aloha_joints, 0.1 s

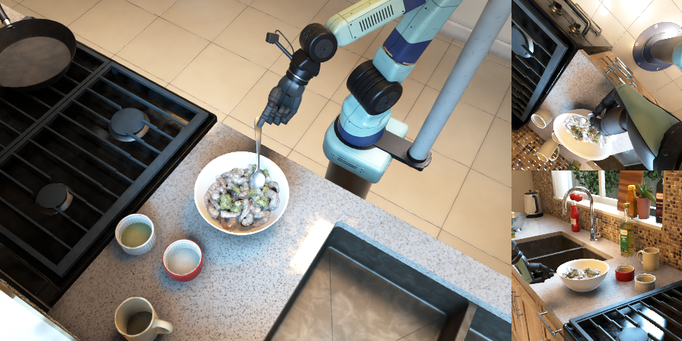R joints -60 -24 -6 133 20 36 125, 191 330 129, 3 96 -26, 22 -26 -94, 0, tips 15 39 124, 17 50 125, 6 44 66, -9 40 58, -21 39 53. Camera -173 944 1045, 28 -45 -85, -84 -55 2
[-1.050, -0.425, -0.108, 2.327, 0.345, 0.625, 2.183, 0.00, 0.015, 0.039, 0.124, 0.017, 0.050, 0.125, 0.006, 0.044, 0.066, -0.009, 0.040, 0.058, -0.021, 0.039, 0.053]

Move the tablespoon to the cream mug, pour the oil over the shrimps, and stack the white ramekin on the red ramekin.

[-0.964, -0.426, 0.031, 2.248, 0.206, 0.729, 2.317, 0.00, 0.018, 0.062, 0.114, 0.022, 0.026, 0.112, 0.006, 0.044, 0.064, -0.010, 0.040, 0.058, -0.021, 0.040, 0.052]
